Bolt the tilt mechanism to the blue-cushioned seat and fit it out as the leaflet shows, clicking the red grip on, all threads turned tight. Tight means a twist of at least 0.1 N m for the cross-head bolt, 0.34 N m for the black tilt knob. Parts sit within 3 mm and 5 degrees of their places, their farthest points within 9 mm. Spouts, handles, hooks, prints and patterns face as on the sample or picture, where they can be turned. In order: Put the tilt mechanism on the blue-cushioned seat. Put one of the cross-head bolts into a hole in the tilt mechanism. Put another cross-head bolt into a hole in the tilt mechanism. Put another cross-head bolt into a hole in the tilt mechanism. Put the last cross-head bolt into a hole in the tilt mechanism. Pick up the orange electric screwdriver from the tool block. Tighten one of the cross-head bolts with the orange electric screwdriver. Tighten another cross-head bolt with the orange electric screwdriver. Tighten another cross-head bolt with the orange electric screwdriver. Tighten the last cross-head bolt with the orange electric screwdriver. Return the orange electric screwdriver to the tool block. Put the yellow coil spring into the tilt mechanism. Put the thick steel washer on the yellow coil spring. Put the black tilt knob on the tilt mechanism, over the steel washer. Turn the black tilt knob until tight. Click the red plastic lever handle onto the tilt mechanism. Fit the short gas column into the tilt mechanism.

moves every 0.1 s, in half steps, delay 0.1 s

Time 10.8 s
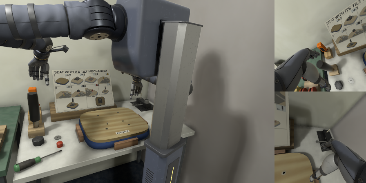C518 R503605540488599494519508598096t515488623i521606624m504606625r487607622l472604602e577568486 L384565461500600500569500427096t515512623i521394624m504394625r487393622l472396602e391502363

R563520482505510489500e535486459
R555514484505508489500e529486465
R547510487504506492500e524488471
R538508491503504493500e520490476
R527506493501502494500
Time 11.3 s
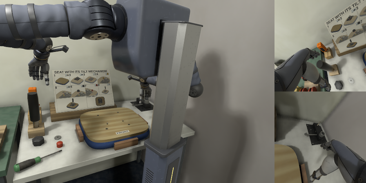C518 R520610535497600499527502596096t515488623i521606624m504606625r487607622l472604602e587564475 L384564461500600500569500427096t515512623i521394624m504394625r487393622l472396602e391502363

R518504495502502496500
hold
R502500499
hold
hold
R501500509500504500500t500507501i500493501m500492500r500493500l500495503
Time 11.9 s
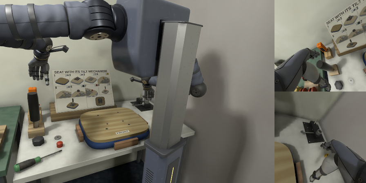C518 R524611534500600500529500596096t515488623i521606624m504606625r487607622l472604602e589563472 L384564461500600500569500427096t515512623i521394624m504394625r487393622l472396602e391502363

R502500523500508500500t500512501i500488501m500488500r500488500l500491505
R501500543500514500500t500512501i500487501m500488500r500488500l500491504
R502502562500522500500t500505500i500496500m500495500r500495500l500496502
R503502581500528500500t500502500m500499500r500496500l501497501
R503502595500532500500t500507501i500497500m500498500
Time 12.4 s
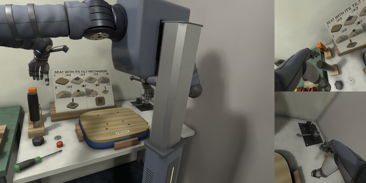C518 R525611543500600500539500592078t515500624i521593626m504594625r488594622l472595607e584566476 L384564461500600500569500427096t515512623i521394624m504394625r487393622l472396602e391502363

R504502600500534500500t500502500i500498500m500497500l501500500e436518565
R504502600500534500500t500508500i500497500m500498500l500499500e436510569
R506500599500534500500t500498500i500501500e435504570
R505500597502534499500t500498500i500500499m500499500e433498572
R505502597502536499500i500500499l500498501e432490574
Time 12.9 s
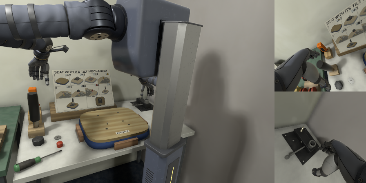C518 R526611570500600499566501575070t515506625i521591626m504592625r488592622l473593607e566570493 L384564461500600500569500427096t515512623i521394624m504394625r487393622l472396602e391502363

R505502597500534500500i500499500
R505502587500530500500i500500501
R505504573502526499500l500501500
R502512552502518499500
R502520530502510499500
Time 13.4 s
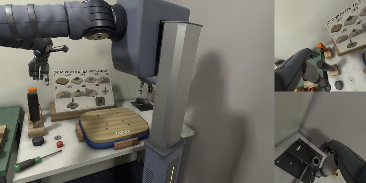C518 R527612595500600499586501552073t515503625i521591626m504591625r488592622l473591608e549564513 L384564461500600500569500427096t515512623i521394624m504394625r487393622l472396602e391502363

R502522513502506499500l500501500
R501518504
hold
hold
hold
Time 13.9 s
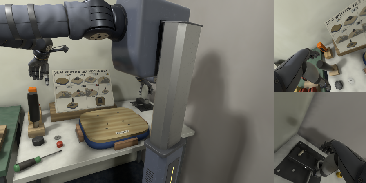C518 R527617599500600500588500547073t515503625i521591626m504591625r488592622l473592608e544562517 L384564461500600500569500427096t515512623i521394624m504394625r487393622l472396602e391502363

R500518500
R500536503
R500556503
R500570503
R500568500
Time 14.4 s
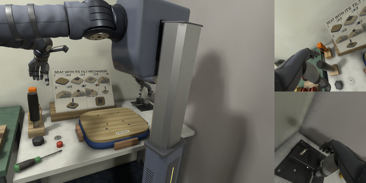C518 R527624600500600500588500547073t515503625i521591626m504591625r488592622l473592608e543562517 L384564461500600500569500427096t515512623i521394624m504394625r487393622l472396602e391502363

R500556500
R500540500
R502526499
R500512500
R500504500
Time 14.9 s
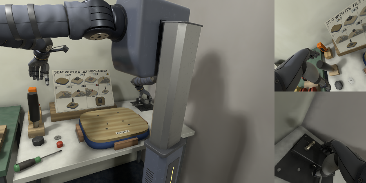C518 R527638600500600500588500547073t515503625i521591626m504591625r488592622l473592608e538559520 L384564461500600500569500427096t515512623i521394624m504394625r487393622l472396602e391502363

hold
Rt500502500i500498500m500496500r500496500l500496501
Rt500503500i500497500m500495500r500495500l500495501
Rm500495500r500495500l500495501
Rt500503500i500497500m500495500r500495500l499499499
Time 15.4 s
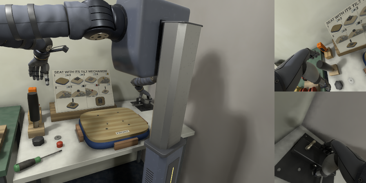C518 R527639600500600500588500547068t515505625i521589626m504587625r488588622l473585610e537559520 L384564461500600500569500427096t515512623i521394624m504394625r487393622l472396602e391502363

Rt500503500i500497500m500495500r500495500l499505499
Rt500503500m500495500r500495500l499507498
Rt500503500i500497500m500495500r500495500
Rt500504500i500497500m500495500r500495500
Ri500497500m500495500r500495500
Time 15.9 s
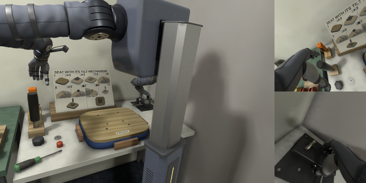C518 R527639600500600500588500547059t515508625i521585626m504580625r488581622l473588610e537559520 L384564461500600500569500427096t515512623i521394624m504394625r487393622l472396602e391502363

Rt500504500i500496500m500499500r500495500
Rt500504500m500501500r499500500
Rt500504500i500496500r500501500
Rt500499500i500495500
Ri500494500
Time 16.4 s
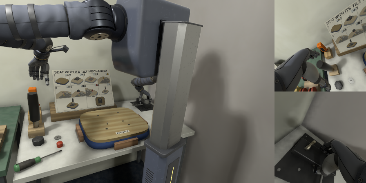C518 R527639600500600500588500547052t515512625i521580626m504580626r487579622l473588610e537559520 L384564461500600500569500427096t515512623i521394624m504394625r487393622l472396602e391502363

Rt500507499i500496499m500497499r500499500
Rt501525496i500488498m500493499r500497499l500501500
Rt503540489i500480495m500489497r500495499
Rt504543486i499477494m500488497r500494499
Rt504544485i499475493m500486496l500499500
Ri499474494
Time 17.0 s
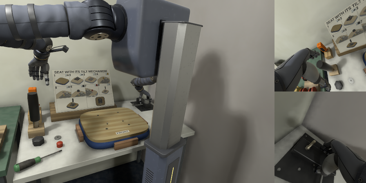C518 R527639600500600500588500547047t515515624i521578625m504578625r487579621l473589609e537559520 L384564461500600500569500427096t515512623i521394624m504394625r487393622l472396602e391502363

hold
R502498499500500500500r501494499l500499500
hold
R500500500500500500500
Rl500499500
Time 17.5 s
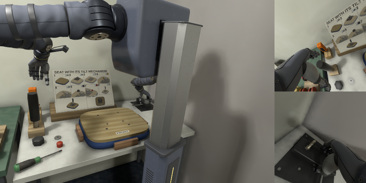C518 R527639600500600500588500547047t515516624i521578625m504578625r488579621l473587609e538559520 L384564461500600500569500427096t515512623i521394624m504394625r487393622l472396602e391502363

hold
R500498500
R501488502
R500474500l500499500
R497446500500498500500
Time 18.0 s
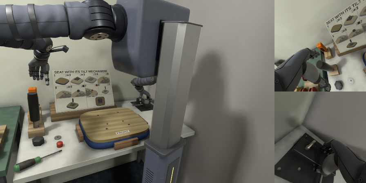C518 R527639599500600499588500548047t516516625i521578626m504578625r488579621l473586610e538560520 L384565461500600500569500427096t515512623i521394624m504394625r487393622l472396602e391502363

R492418499503494500500
R483402490503486500500i500475494m501487497l500499500
R475384478503480500500e539516475
R466386473501472502500e540514477
R461398469501464502500e535510480
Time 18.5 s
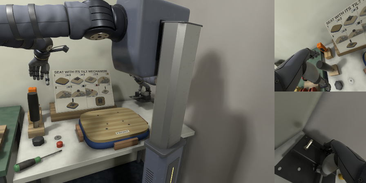C518 R523618597500600500582500558047t517516625i521578626m504578625r488578621l473584610e545564514 L384564462500600500569500427096t515512623i521394624m504394625r487393622l472396602e391502363

R458408464500462500500e530508484
R460404464501462502500e528504490
R460404464501462502500e527500496
R462406463501462502500e523496501
R461406462501462502500e519494506
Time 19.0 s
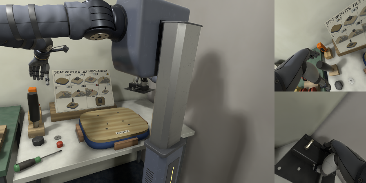C518 R512596587501600499556500583047t517516625i521578626m504578625r488578621l473584610e554566510 L384564462500600500569500427096t515512623i521394624m504394625r487393622l472396602e391503363

R464406462501464502500e515494511
R464410462501464502500e512494514
R465418461501462502500e510492515
R467436460501462502500e511494509
R467458457500464503500e514498502
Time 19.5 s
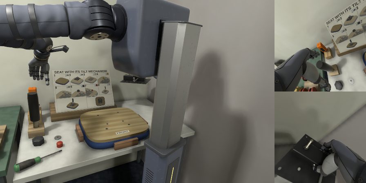C518 R503576577501600500523500597047t517516625i521578626m504578625r488578621l473584610e557564512 L384564462500600500569500427096t515512623i521394624m504394625r487393622l472396602e391502363

R470480457498464501500e517502496
R470492457500462500500e521504492
R470498457500462500500e523504491
R472498456500464503500e523500491
R473496455500464503500e523500491
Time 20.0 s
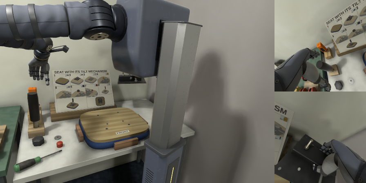C518 R494576566501600500487500599047t517516625i521578626m504578625r488578621l473584610e562564511 L384565462500600500569500427096t515512623i521394624m504394625r487393622l472396602e391502363

R473496455501462502500e523500494
R476498456500462500500e522498497
R478498454498464501500e520496498
R478496454498464501500e522498499
R477496453500464500500e520498503
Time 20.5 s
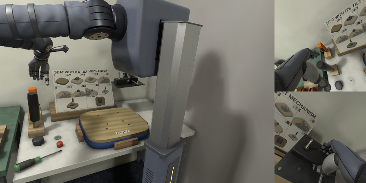C518 R488578554500600500453500588047t517516625i521578626m504578625r488578621l473584610e568563509 L384565462500600500569500427096t515512623i521394624m504394625r487393622l472396602e391502363

R479496453501464502500e520494503
R481498452498462501500e520492503
R481498452498462501500e516492506
R481498452498464501500e516494508
R484496453500464500500
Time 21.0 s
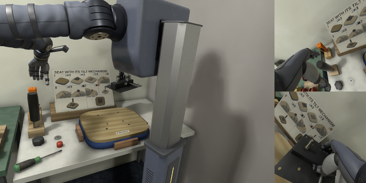C518 R482581542500600500425500566047t517516625i521578626m504578625r488578621l473584610e573562509 L384565461500600500569500427096t515512623i521394624m504394625r487393622l472396602e391502363

R484496450500462500500
R484496450498462501500
R487498450498464501500
R487498450500464503500
R489498449498464501500
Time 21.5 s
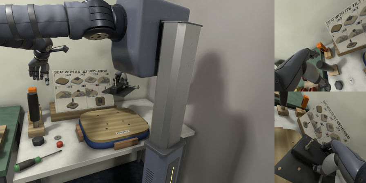C518 R477584529500600500407500536047t517516625i521578626m504578625r488578621l473584610e576560511 L384565461500600500569500427096t515512623i521394624m504394625r487393622l472396602e391502363

R489498449500464500500
R488498448500462500500
R489496446498462501500
R492498447498464501500
R493498449498464501500
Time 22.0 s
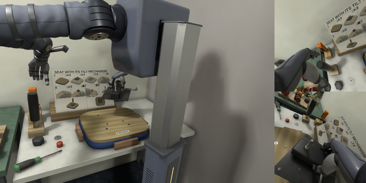C518 R474586515500600500400500501047t517516625i521578626m504578625r488578621l473584610e575558514 L384565461500600500569500427096t515512623i521394624m504394625r487393622l472396602e391502363

R495498447500462500500
R494502446500462500500
R494510446498464501500
R497526451497468500500
R499542457499472498500
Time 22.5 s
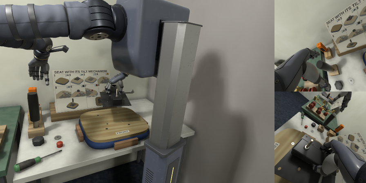C518 R472591501500600500406500466047t517516625i521578626m504578625r488578621l473584610e572558516 L384565461500600500569500427096t515512623i521394624m504394625r487393622l472396602e391502363

R500560468500478500500
R499568478498486501500
R502564489
R501550494
R500530497500500500500
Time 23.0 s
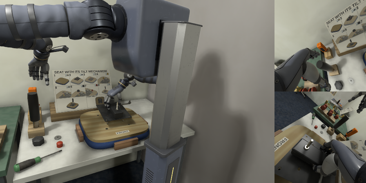C518 R472610495500600500412500453047t517516625i521578626m504578625r488578621l473584610e571561513 L384565461500600500569500427096t515512623i521394624m504394625r487393622l472396602e391502363

R502510499
R500496500
R502492499
hold
hold
R500496500496498498500
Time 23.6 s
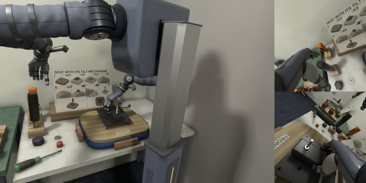C518 R472615495500600500412500453047t517516625i521578626m504578625r488578621l473584610e571561512 L384565461500600500569500427096t515512623i521394624m504394625r487393622l472396602e391502363

R497506500492496496500
R497512500491496494500
R499514498494498495500
R500510500
R500506500
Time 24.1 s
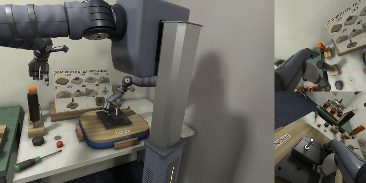C518 R472620495504600495413501450047t516516625i521578626m504578625r488578621l473584610e568562512 L384565461500600500569500427096t515512623i521394624m504394625r487393622l472396602e391502363

R502504499
R502504499
R500502500
R500500500
R500500500499500498500
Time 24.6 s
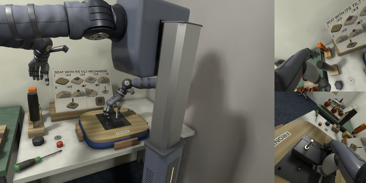C518 R471624494504600494413500451047t517515625i521578626m504578625r488578621l473584610e567562512 L384565461500600500569500427096t515512623i521394624m504394625r487393622l472396602e391502363

hold
hold
hold
R500490500500500500500
hold
hold
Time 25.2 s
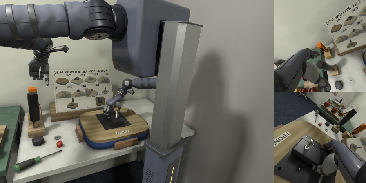C518 R471624495503600494413500450047t517515625i521578626m504578625r488578621l473584610e567562512 L384565461500600500569500427096t515512623i521394624m504394625r487393622l472396602e391502363

hold
R502490499
hold
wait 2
R500500500500500500500t502532492i499482497m500491498r500497500l500499500
Rt500510499i500495500m500497500r500499500l500499500
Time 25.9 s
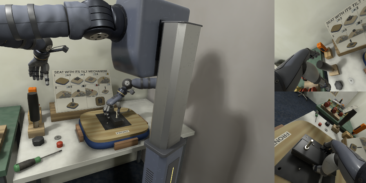C518 R471624495503600494413500451047t517515625i521578626m504578625r488578621l473584610e568562512 L384565461500600500569500427096t515512623i521394624m504394625r487393622l472396602e391502363

R502498499t500499500i500501500m500501500r500501500l500501500
Rt500498500i500502500m500502500r500502500
Rt500498500i500504500m500504500r500504500l500505500
Rt500497500i500504500m500505500r500505500l500505500
Rt499488499i500511500m500512500r500513500l500511497
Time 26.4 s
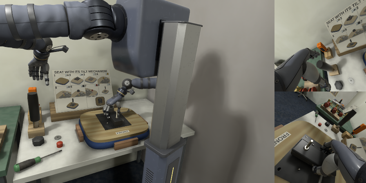C518 R471624494503600494413499451055t517511625i521581626m504581626r488581621l473587610e567562512 L384565461500600500569500427096t515512623i521394624m504394625r487393622l472396602e391502363

Rt499488499i500511499m500511499r500512500l500510496
Rt499493499i500507499m500506499r500507500l499507497
Rm500501500l499502499
R500500500l500498501
R500496500t500501500
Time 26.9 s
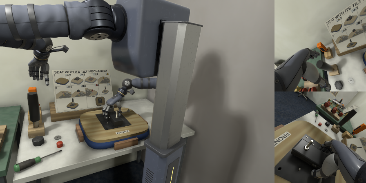C518 R471624494503600494413500451075t515501624i521591625m504591625r488592621l473594608e567562512 L384565461500600500569500427096t515512623i521394624m504394625r487393622l472396602e391502363

R500486500500500497500
R500462500
R500442500
R500436500504500502500
R502436499506500505500
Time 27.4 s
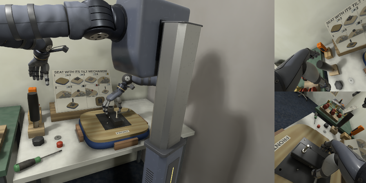C518 R471614494504600494413501451074t515502624i521591625m504591626r488592621l473594608e568561514 L384565461500600500569500427096t515512623i521394624m504394625r487393622l472396602e391502363

R503436498507500507500
R502436499508500504500
R500438500
R500442500
R500460500
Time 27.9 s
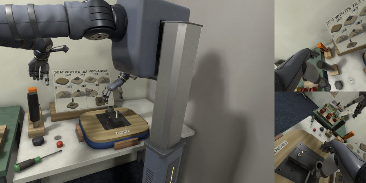C518 R472597494500600500413500451074t515502624i521591625m504591626r488592621l473594608e569558517 L384564461500600500569500427096t515512623i521394624m504394625r487393622l472396602e391502363

R500478500
R500490500
hold
hold
R497500500
R496500501500498500500 L501500502 B499500498
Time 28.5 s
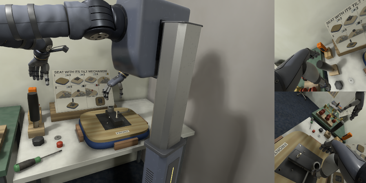C518 R472592494500600500413500451074t515502624i521591625m504591626r488592621l473594608e568558519 L384564461500600500569500427096t515512623i521394624m504394625r487393622l472396602e391502363

R494500502 L501500504 B497500496
R491500504 L503500508500502500500 B495500492
R487500506500498500500 L505498511 B493500489
R484500509 L507498513500504500500 B492500486
R480500510500496500500 L505500511 B490500485
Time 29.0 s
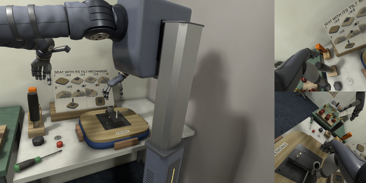C518 R472592495500600500413500451074t515502624i521591625m504591626r488592621l473594608e569558517 L387565464500600500567500425096t515512623i521394624m504394625r487393622l472396602e391503366

R475498506498494501500 L504500509 B489500483
R470498508501494502500 L503498508500502500500 B488500481
R468500508501494502500 L503498508 B487500479
R464500509500494500500 L504500507 B486500478
R462500511500492500500 L502500506500502500500 B485500477
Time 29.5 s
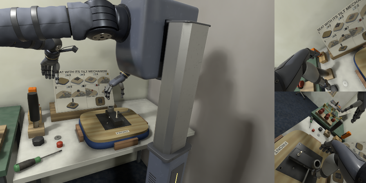C518 R474592496500600500412500453074t515502624i521591625m504591626r488592621l473594608e571559511 L395564471500600500560500420096t515512623i521394624m504394625r487393622l472396602e391504373

R463500509500492500500 L501500504 B485500477
R461498508500492500500 B485500477
R460498507500492500500 B486500478
R459500506500492500500e455502502 L500500497 B487500478
R460500506500492500500 B487500480
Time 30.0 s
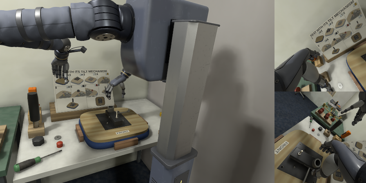C518 R475592497500600500411500454074t515502624i521591625m504591626r488592621l473594608e572558504 L406564476500600500552500414096t515512623i521394624m504394625r487393622l472396602e392504379

R463500503500492500500 L497500497 B488500482
R466500501501492501500 L496500493500498500500 B489500483
R470500500501492501500 L495500493 B490500485
R473498500499494501500 L495500493500498500500 B492500488
R476500500500496500500 L495500490500498500500 B494500491
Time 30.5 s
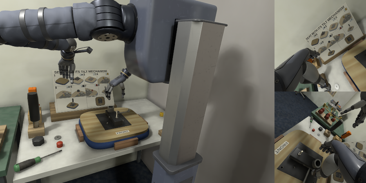C518 R475592496500600500412500453074t515502624i521591625m504591626r488592621l473594608e571558497 L413564478500600500546500411096t515512623i521394624m504394625r487393622l472396602e394504382

R480500499500496500500 L495500490500498500500 B496500494
R484500497500496500500 L492500491500498500500 B498500497
R488500495500496500500 L492500491500498500500
R491500495 L495500491500498500500
R495500496 L498500493500498500500
